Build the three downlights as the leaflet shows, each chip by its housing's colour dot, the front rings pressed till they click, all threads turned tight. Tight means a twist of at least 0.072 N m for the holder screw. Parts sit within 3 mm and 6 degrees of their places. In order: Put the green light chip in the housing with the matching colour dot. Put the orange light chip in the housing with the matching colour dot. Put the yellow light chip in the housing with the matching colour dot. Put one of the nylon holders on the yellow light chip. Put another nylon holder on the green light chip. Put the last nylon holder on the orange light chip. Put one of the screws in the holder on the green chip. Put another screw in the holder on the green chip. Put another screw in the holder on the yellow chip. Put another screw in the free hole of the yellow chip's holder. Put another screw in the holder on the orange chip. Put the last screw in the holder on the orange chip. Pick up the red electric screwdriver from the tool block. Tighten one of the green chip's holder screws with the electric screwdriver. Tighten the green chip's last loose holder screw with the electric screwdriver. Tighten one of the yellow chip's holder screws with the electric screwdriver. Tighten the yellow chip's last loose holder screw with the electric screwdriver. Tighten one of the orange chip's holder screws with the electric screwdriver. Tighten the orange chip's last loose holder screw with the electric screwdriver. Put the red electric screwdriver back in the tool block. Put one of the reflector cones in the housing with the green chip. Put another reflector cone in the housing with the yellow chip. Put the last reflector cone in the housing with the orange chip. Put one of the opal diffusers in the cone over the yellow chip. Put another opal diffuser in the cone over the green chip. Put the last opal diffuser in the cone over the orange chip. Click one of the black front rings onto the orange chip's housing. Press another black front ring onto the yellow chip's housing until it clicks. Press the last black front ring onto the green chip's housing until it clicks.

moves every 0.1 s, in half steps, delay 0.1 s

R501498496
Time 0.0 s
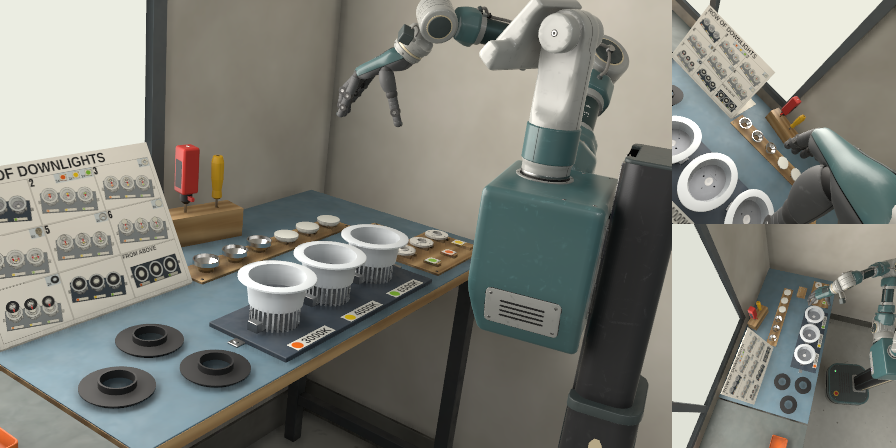C519 R525576624500600500410500543096t515488623i521606624m504606625r487607622l472604602e628543622

R501498499
R506498503
R512500514501500499500
R519500523503498497500e516510501
R528500534503498494500e521510498
R537500539503498494500e527516497
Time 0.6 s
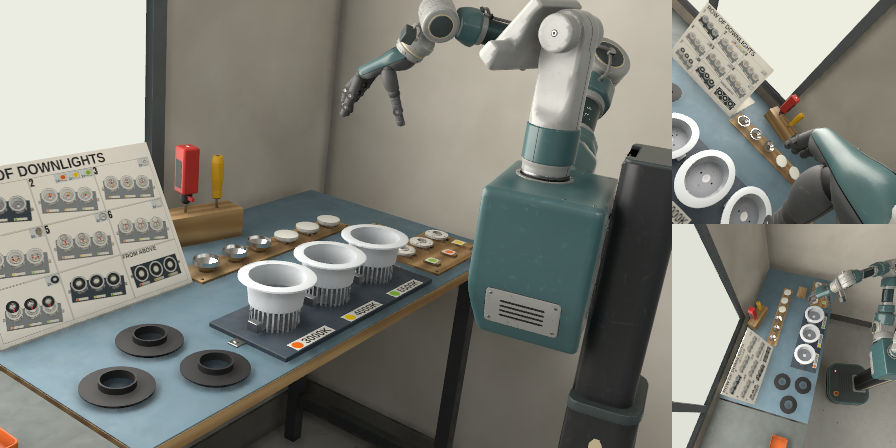C519 R527576627501600500410500543096t515488623i521606624m504606625r487607622l472604602e630544622

R546504547504496493500e530524500
R553508554502494491500e533528500
R559512560501492490500e534530498
R565518562499490489500e535536500
R571524562499486489500e535540500
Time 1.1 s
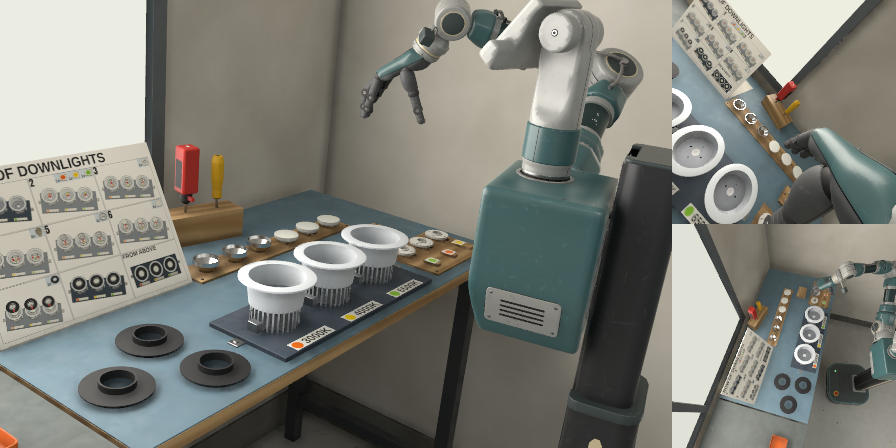C519 R541578642508600502408507538096t515488623i521606624m504606625r487607622l472604602e639551621

R573530559498482490500e536546503
R575538557495478490500e533550503
R573546553494474492500e527552506
R570552548494472492500e522554506
R563556541493468493500e517554508
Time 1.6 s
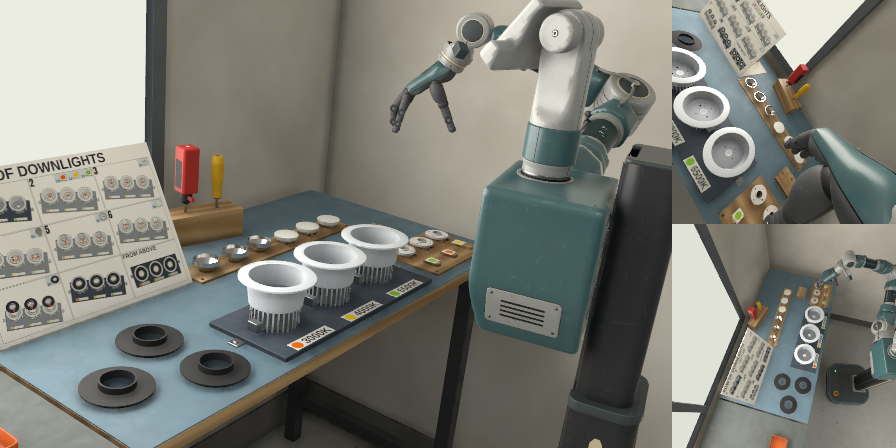C519 R559588657515599500403515520096t515488623i521606624m504606625r487607622l472604602e647563622

R557562533491462495500e509554511
R549566529491458498500e505554513
R541568524493456499500e498552514
R532566521493456502500e495552514
R525564514493454505500e487544518
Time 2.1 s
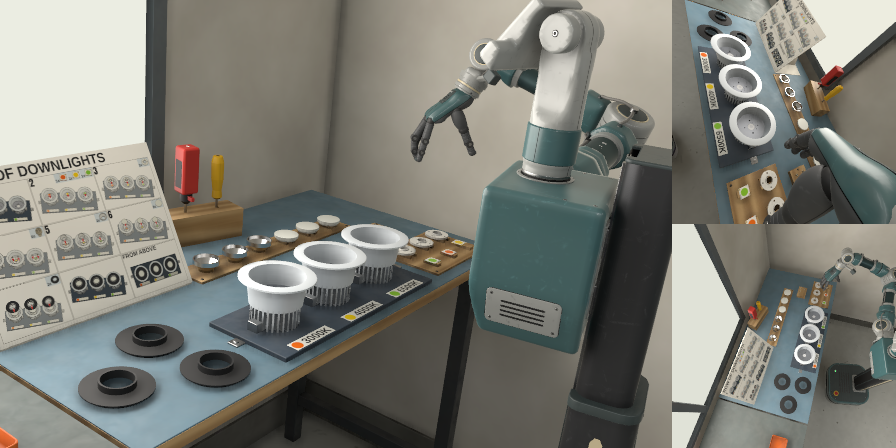C519 R571603664518598499402517489096t515488623i521606624m504606625r487607622l472604602e648574624

R517558511493454507500e484540518
R512556508495454506500e481536518
R506548505496456507500e481536518
R502544504498458509500e480528517
R500538503498462511500e481520515
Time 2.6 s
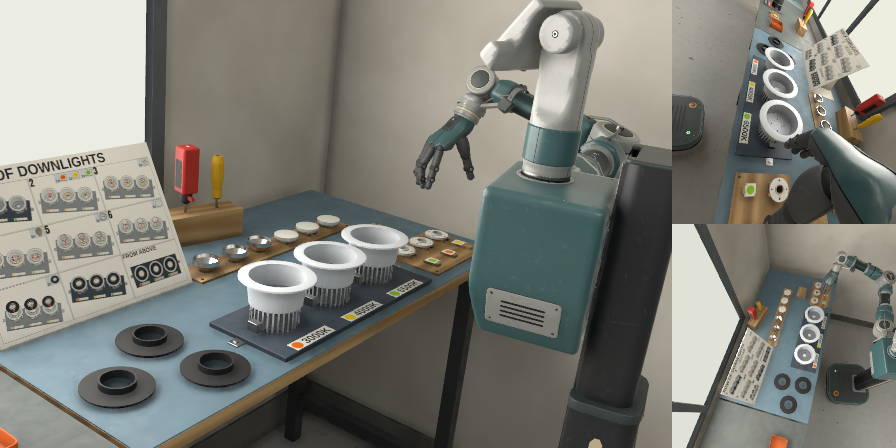C519 R575618668513599499414511451096t515488623i521606624m504606625r487607622l472604602e645584628

R499532501498464511500e481514515
R497526500498468509500e482512514
R496520499499472507500e482510514
R497516500499476507500e485508511
R497510500499482507500e489506509
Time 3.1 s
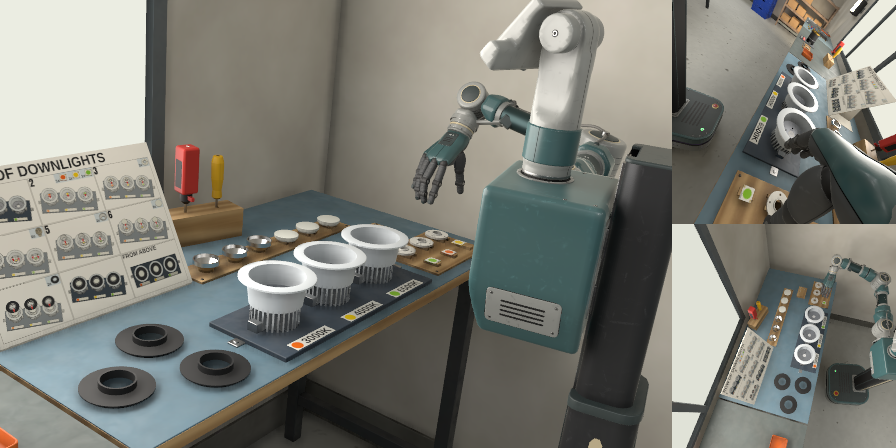C519 R574626669504600500432503427096t515488623i521606624m504606625r487607622l472604602e641588631

R499508499500486506500e490504508
R500504497502490504500e495502506
hold
hold
hold
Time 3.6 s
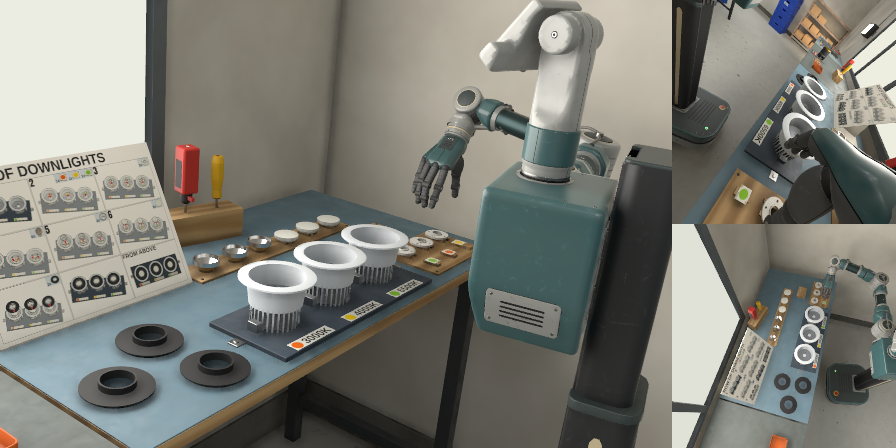C519 R574628669500600500441500420096t515488623i521606624m504606625r487607622l472604602e639589632

hold
R501498496
hold
hold
R501498496
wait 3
Ri499500500m500495500r500499500
Ri497500500m500471496r500482501l500495503
Ri495500500m501446477r501452490l503467506
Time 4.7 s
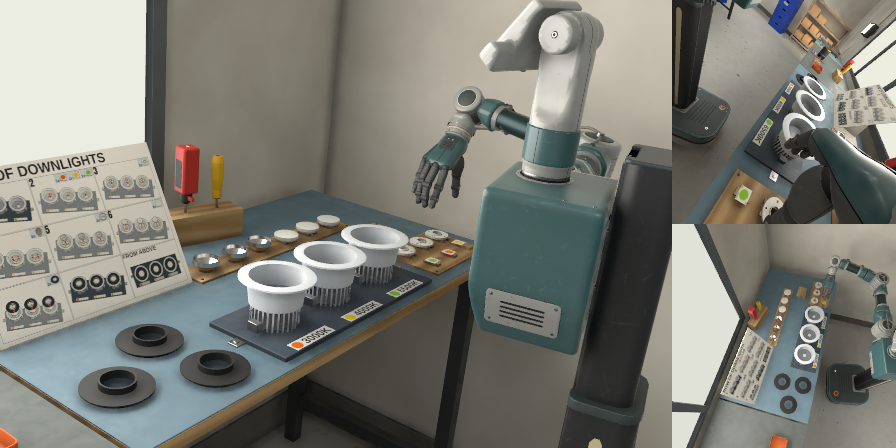C519 R574628669500600500440500420096t515488623i521606624m504603625r487606622l472604602e639589631

Ri495500500m502447460r502437461l507440489
Rm502468455r502455449l507442460
Rm501489470r502481459l502469454
Rr501497482l501494468
Rr500500496l501501491
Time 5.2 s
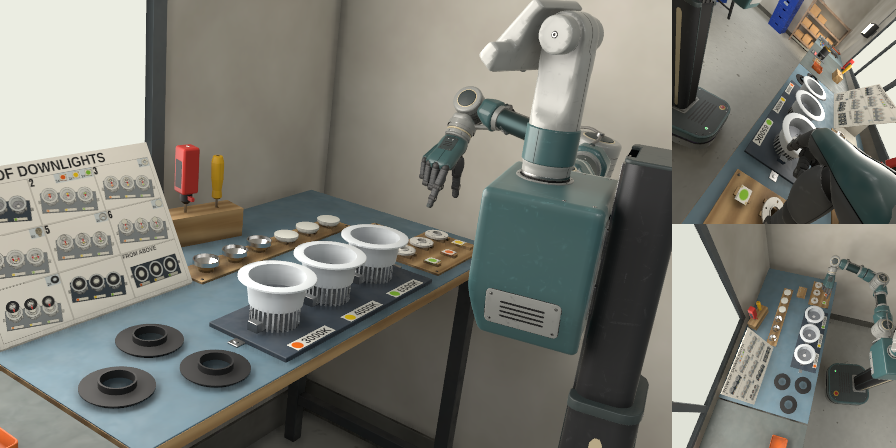C519 R574628669500600500440500420072t515488623i515605624m506544575r490540571l478539564e639589631

Rr500500495l501500496
hold
R500496497t500505502i500490502
R500494497t500510502i500484502
R500496497t500511501i500484501
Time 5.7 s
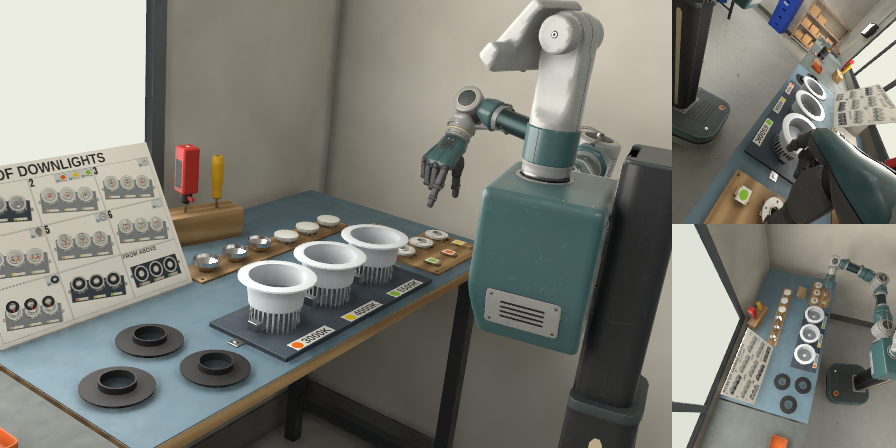C519 R574627669500600500440500420067t515490624i515600625m506544575r490540566l479539560e639589631

R501508496t500512500i500488500
R501518496t500510500i500489500
R501522496t500511500i500488500
R500520497t500512500i500488500
R500520497t500510500i500488500
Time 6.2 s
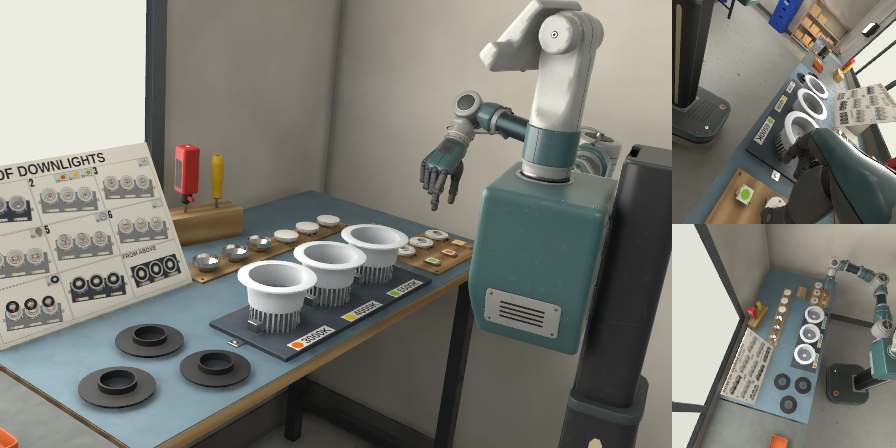C519 R574631669500600500440500420038t515508625i515578626m506544574r490540566l479539560e639589631

R500520497t500510500i500488500
R500520497t500509500i500494500
R500520497500500500500t500509500i500494500
R500522497t500511500
R501522496t500509498i501488497m500500499r500501499l500500499
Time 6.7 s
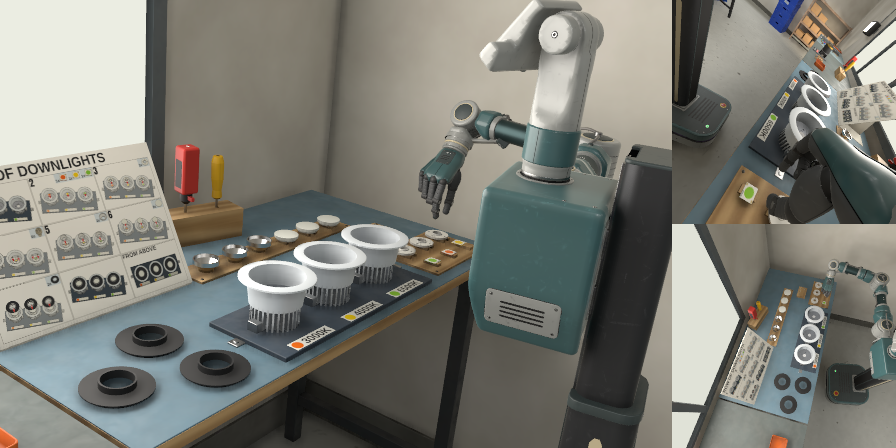C519 R573636669500600500440500420017t515522625i515566626m506544574r490540566l479539560e640589631

R500520497t500501500i500499500m501500500r500501500l500501500
R500520497t500503499i500498499
R500520497t500501501i499505501m500500501l500500501
R500522497t500502500
R501520496
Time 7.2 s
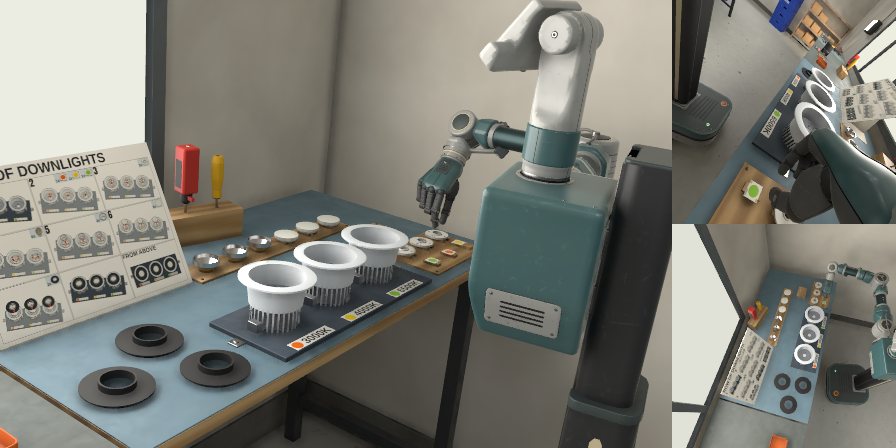C519 R573642669500600500441500420009t515529624i516562625m506544575r490541566l479539560e639589631

R500520497
R500520497
R500520497
R500520497
R501520496
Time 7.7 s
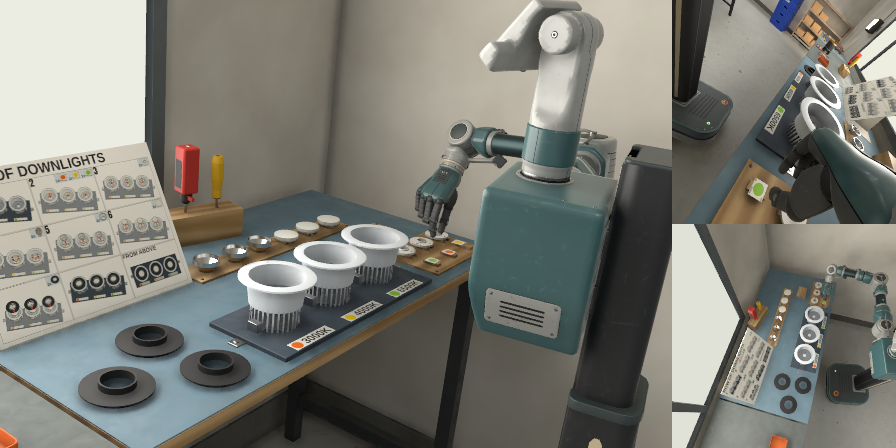C519 R573648669500600500440500420009t515529624i515563625m506544575r490541566l478539560e639589632

R503522497
R501522499
R500520497
R498520496
R500520497
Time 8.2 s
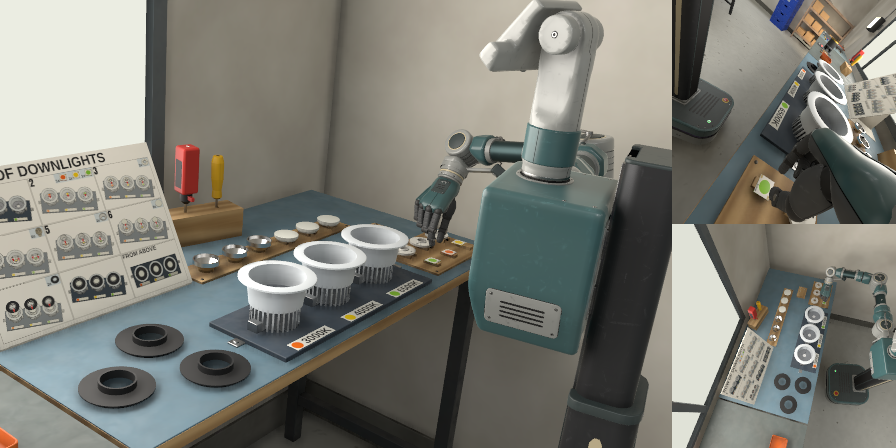C519 R573653669500600500441500420009t515529624i515563625m506544575r490541566l478539560e638589632

R500522497
R500524497
R500522497
hold
hold
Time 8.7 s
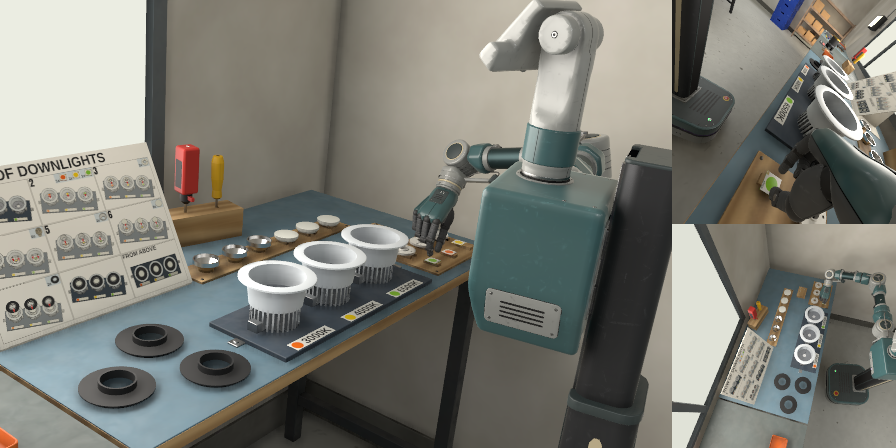C519 R573659669500600500441500420009t515529624i515563625m506544575r490541566l478539560e637590633

hold
hold
R500508497
R500518497
R500520497
R501512496
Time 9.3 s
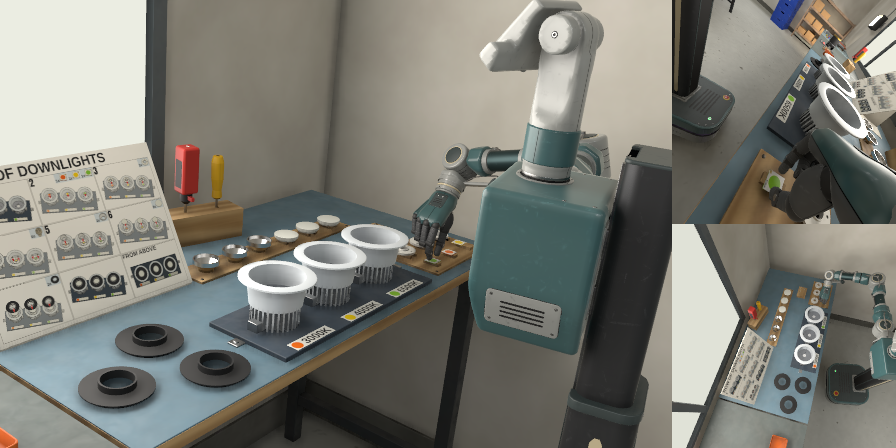C519 R573662669500600500441500420009t515529624i515563625m506544575r490541566l478539560e636590633

R501506496
hold
hold
Rt500502500i500498500
Rt500504500i500496500
hold
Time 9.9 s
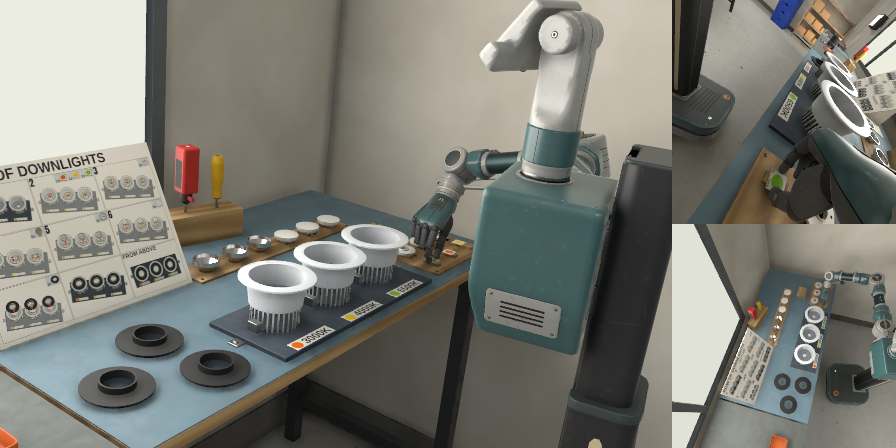C519 R573663669500600500441500420008t515530624i515563625m506544575r490541566l478539560e636590633

Rt500505500i500501500
Rt500505500
Rt500504500
Rt500505500
Rt500505500
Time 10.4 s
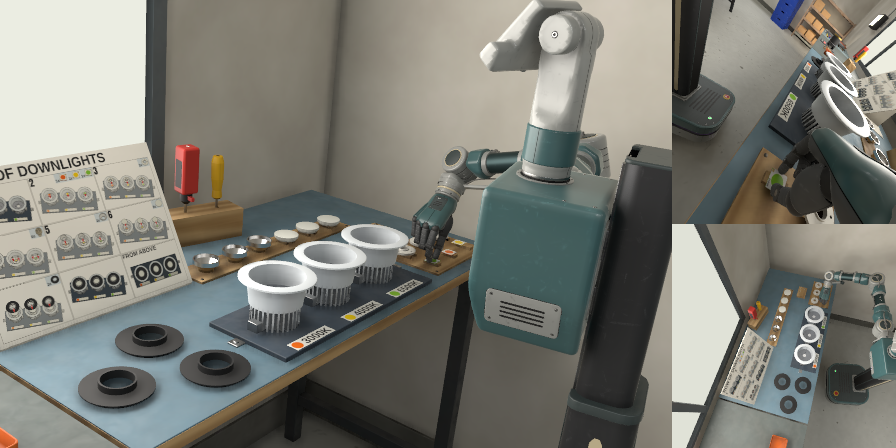C519 R573663669500600500441500420004t515534625i515563625m506544575r490541566l478539560e636590633

Rt500505500
hold
Rt500504498i500495499m500500499r500500499l500500499
Rt501506497i501494498m500500497r500500497l501500497
hold
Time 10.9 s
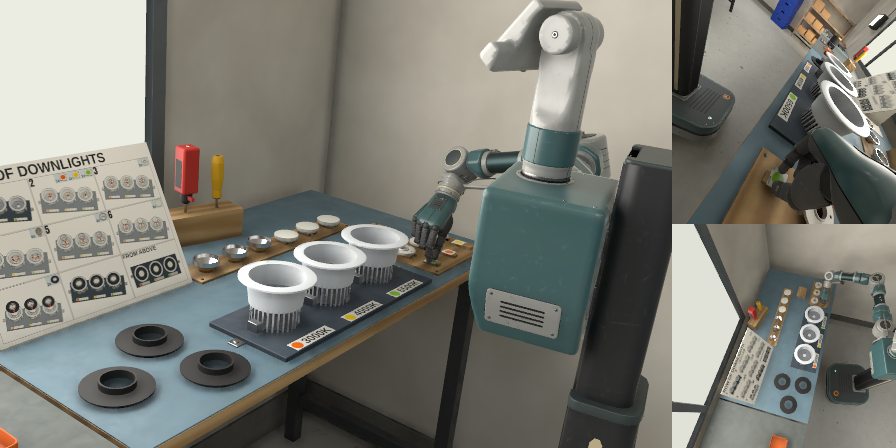C519 R573663669500600500441500420001t515537625i515563625m506544574r490541565l479539559e636590633

Rm500500497r500500497
Rm500500497r500500497l500500497
Rm500500497
hold
Rm500500497r500501498l500501499
R500490497
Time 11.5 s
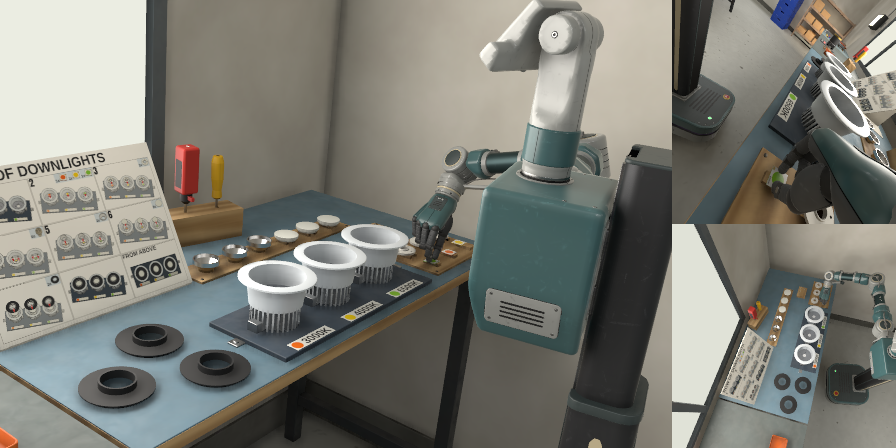C519 R573663669500600500441500420001t515537624i516563625m506544569r490541561l479539555e636590633

R500472497
R500444497
R501414496
R491398489
R475398477
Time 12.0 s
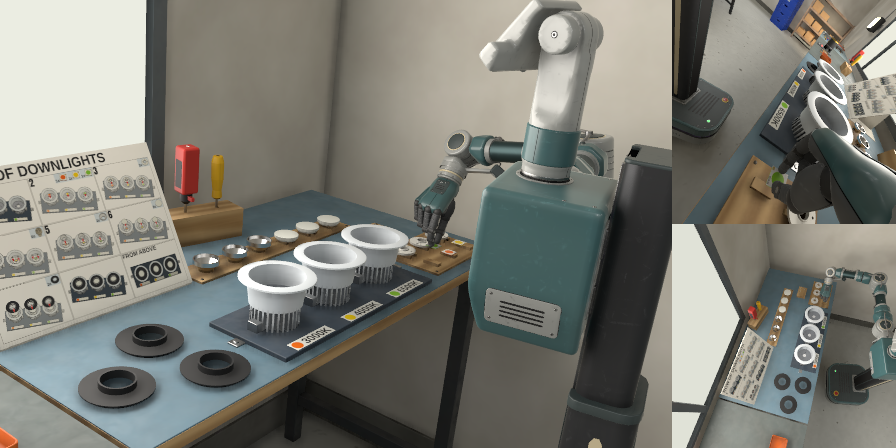C519 R573650669500600500440500420001t515537624i516563625m506544567r490541560l478540554e638589632

R452420461
R430452447
R413478435
R408492432500502500500
R409498431
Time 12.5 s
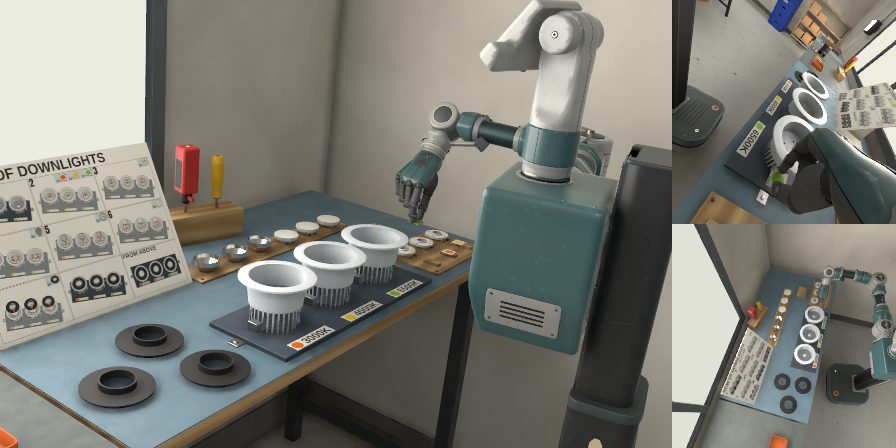C519 R555636656500600500440501420001t515537624i516563625m506544567r490541560l478540554e634589634

R409504431
R419516437
R437536450
R462552468
R482558484
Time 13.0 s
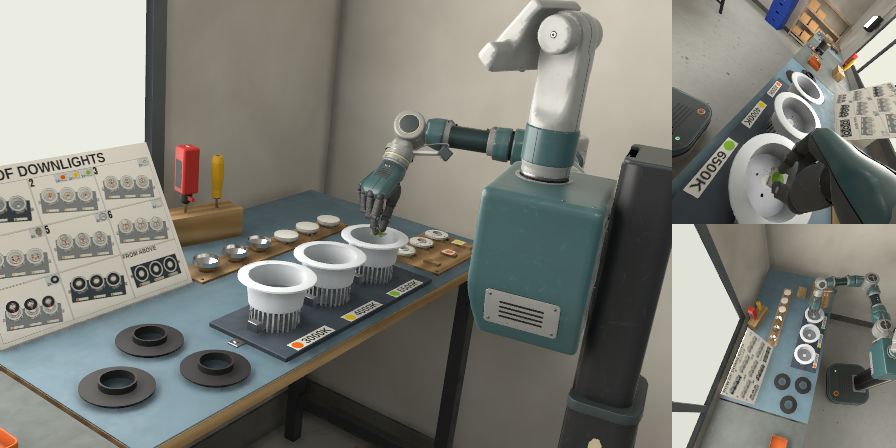C519 R536643642500600500440501420001t515537624i516563625m506544567r490541560l478540554e625591638

R494544492
R501522496
hold
hold
hold
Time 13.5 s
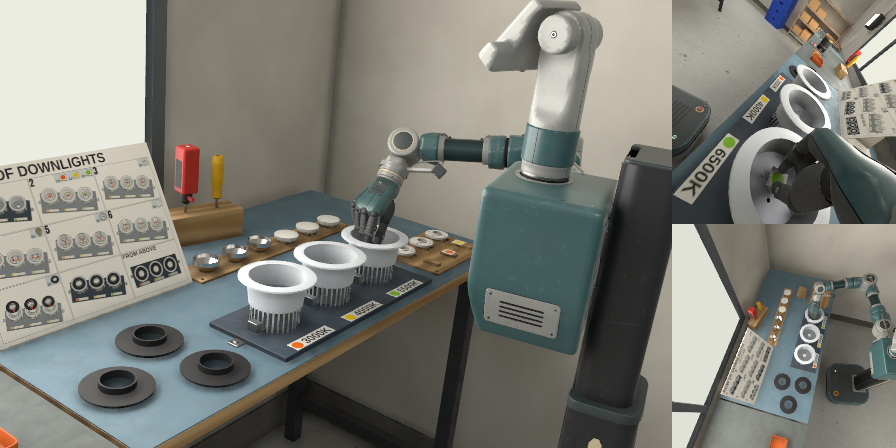C519 R536649642500600500440500420001t515537624i516563625m506544567r490541560l478540554e624591638

R501502501500502500500
R503506506
R504508504
R503506500
hold
hold
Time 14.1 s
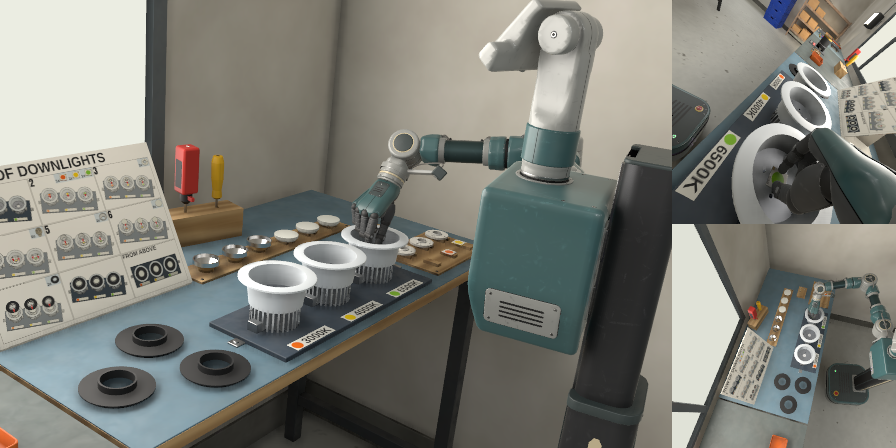C519 R536650643500600500439500421001t515537624i516563625m506544567r490541560l478540554e624591638

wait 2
R501500496
hold
R504500496t500506499m500500499l500501499
Rt500503499i500495499m500500501r500500501l500500501
Rt500497500i500498500m500499503r500500503
Rt500493500i499500500m500498505r500500504l501497504
Rt501492500i500501500r500500504l501498503
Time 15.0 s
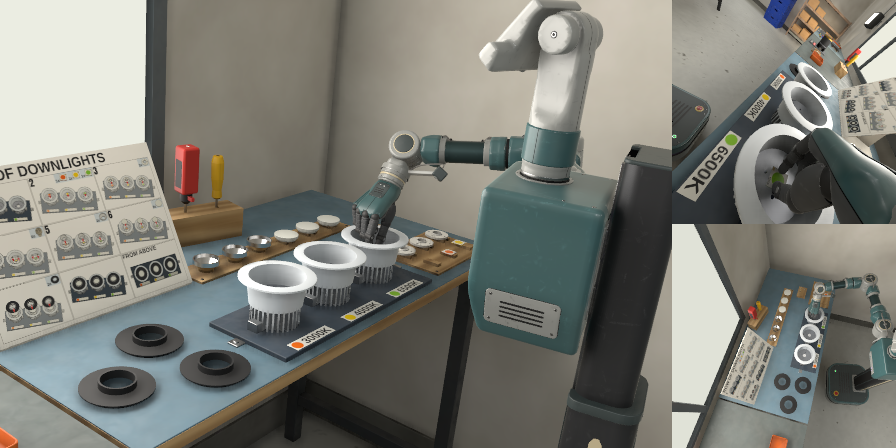C519 R537650642500600500439500421001t515537624i515563625m506544568r490541561l478540555e625591638

Rt500494500m500499503l501499503
Rt500496500m500500502r500500502
Rm500501502
Rr500499501l500501501
hold
Rm500501501
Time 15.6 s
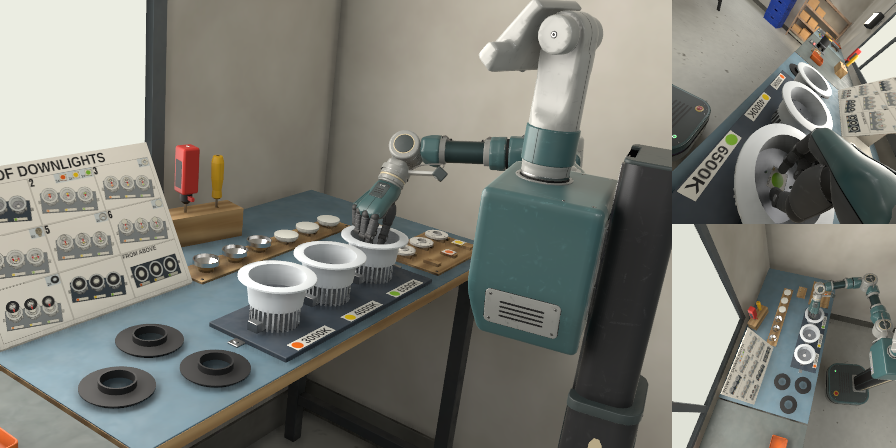C519 R537650642500600500439500421009t515529624i516563625m507543574r490540566l479539559e625591638

Rt500505499i500496499m500501499r500500499l500500499
R500486497t500506499m500500497r500500497l500500497
R500460497
R504430501t500497501i499503501m500500502r500500502l500500501
R512410505m500500502r500500502l500500502
R529424521
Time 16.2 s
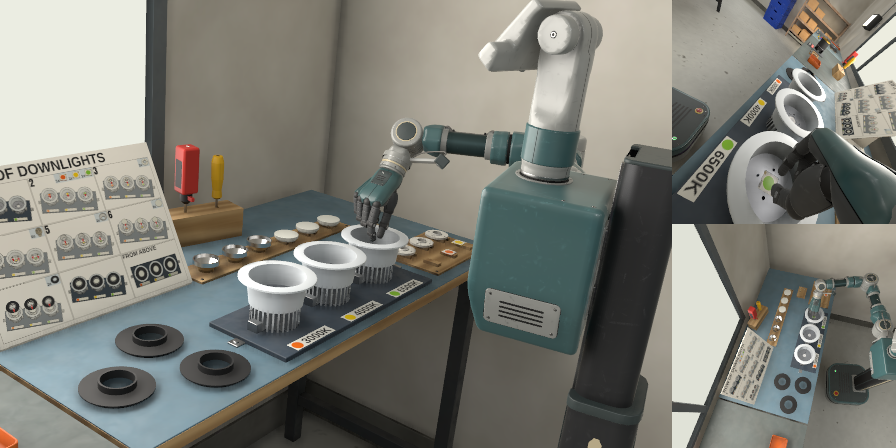C519 R537639643500600500439500421007t515531624i515563625m507543573r491540565l479539558e626590637

R554464544m499501501r500500501l500500501
R574502562
R577520564
R548516539
hold
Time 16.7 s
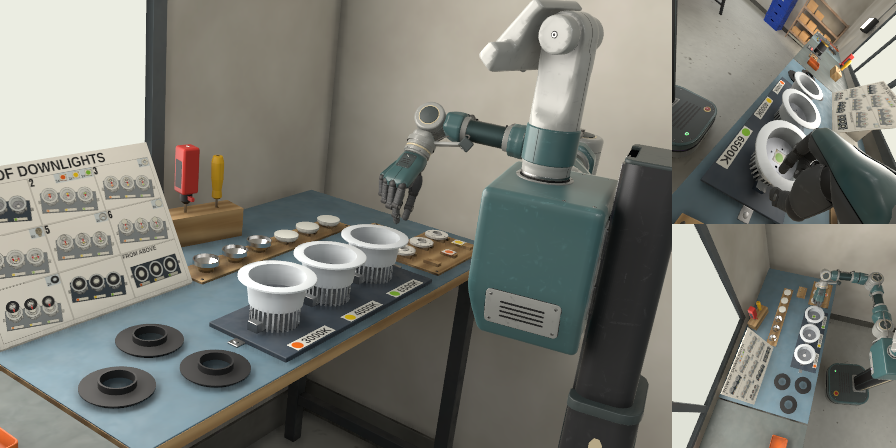C519 R552637656500600500439500421009t515529625i515564625m506544574r491540566l478539559e633589635

R498498496501498499500
R498498496
hold
hold
R510502504
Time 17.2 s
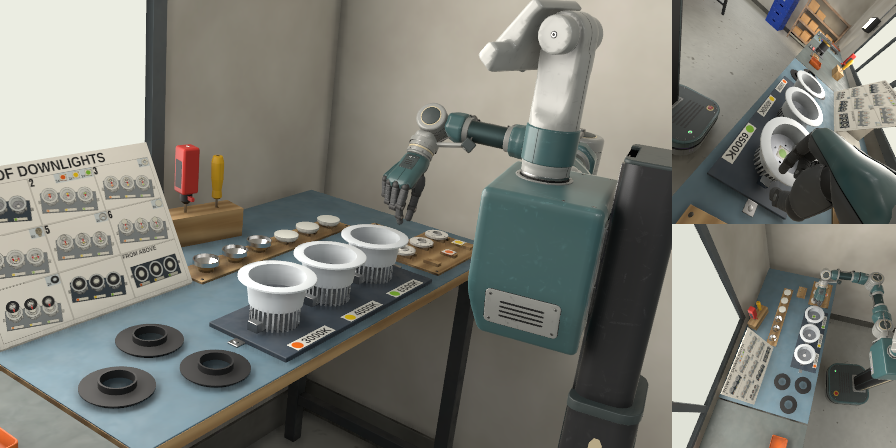C519 R552637656500600500440500420009t515529625i515564625m506544574r491540566l478539559e632589635

R522506515
R546514536
R566524555
R578528566500498500500
R581528566
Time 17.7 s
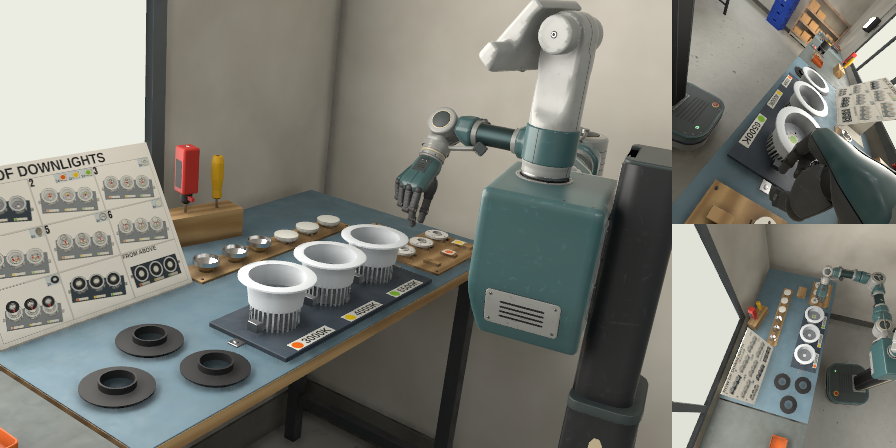C519 R564641667500600500440500420009t515529625i515564625m506544574r491540566l478539559e635589634

R578528566
R577532564
R572542560501498501500
R562554551
R541560532
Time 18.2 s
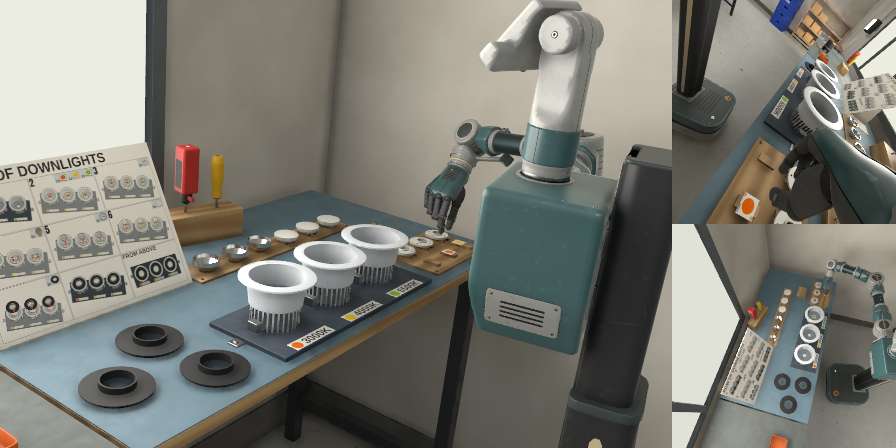C519 R583651683499600500441499419009t515529625i515564625m506544574r491540566l478539559e632590635

R520556513
R507534501501500499500
hold
R500500497
hold
hold
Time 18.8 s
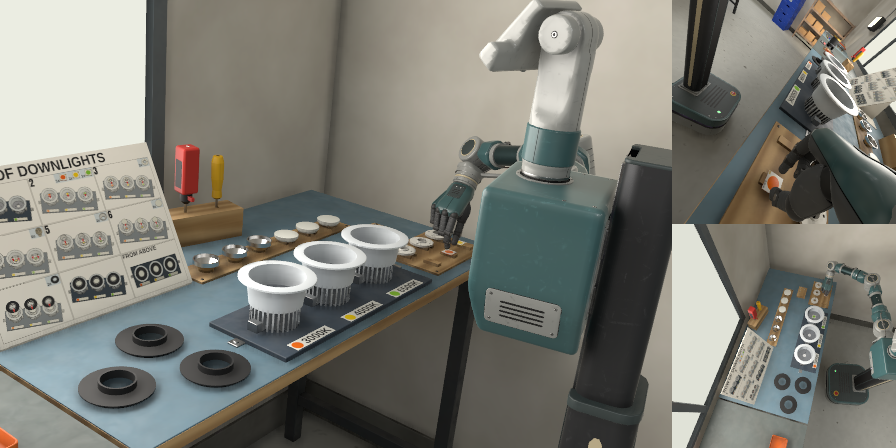C519 R585660685500600500441500419009t515529625i515564625m506544574r491540566l478539559e630591636

hold
R498506496
R497516494500502500500
R497518494
R498512496
hold
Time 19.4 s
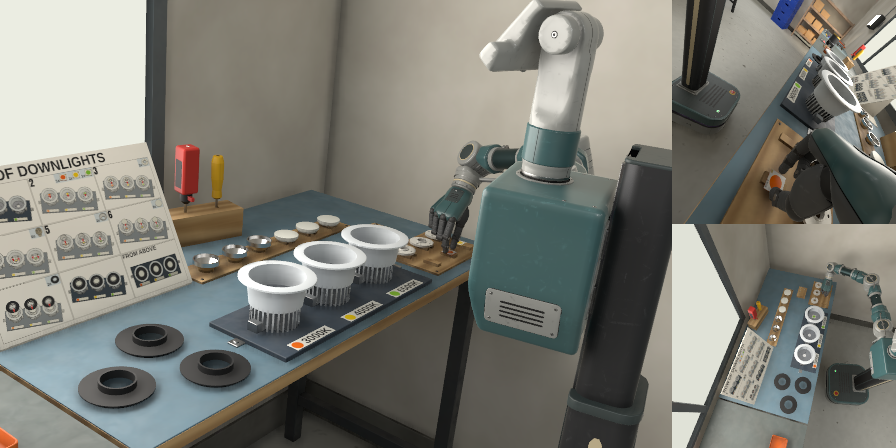C519 R584662685500600500440500420009t515529625i515564625m506544574r491540566l478539559e629592636

hold
Rt500504500i500497500
Rt500506500i501495500
Ri501494500
Rt500506500i500499500
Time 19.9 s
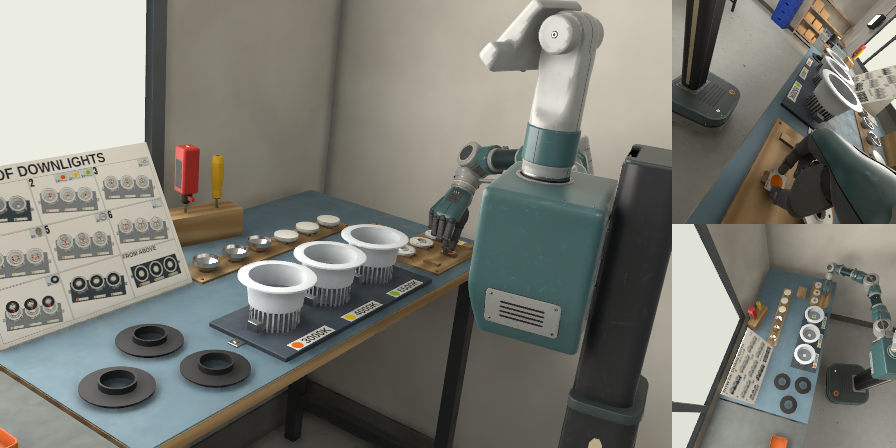C519 R584663685500600500440500420006t515532625i515562626m506544574r491540566l478539559e629592636

Rt500506500
Rt500504499i500496499
Rt501505498i501492498m500500497r500500497l500500498
Rl501500497
Rm500500497
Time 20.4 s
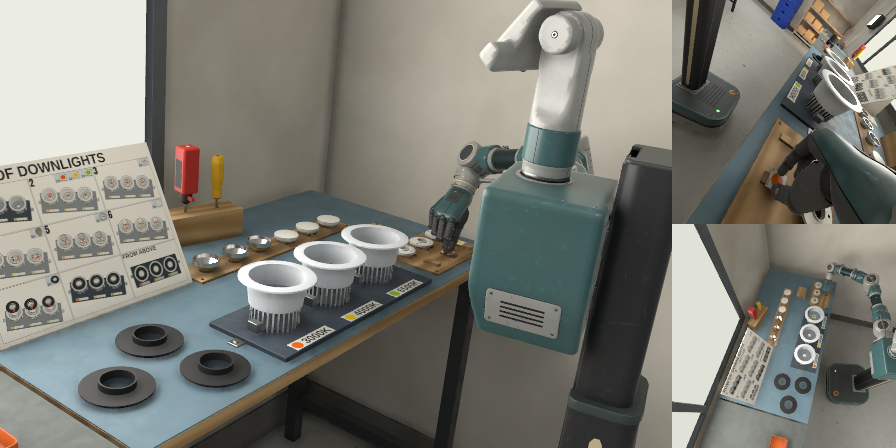C519 R584663685500600500440500420002t515535625i515560626m506544573r491540565l478539558e629592636

Rm500500497r500500497l501501497
hold
Rm500500497r499500497
R503490497m500500497r499501498l500501498
R503472497
R501440496
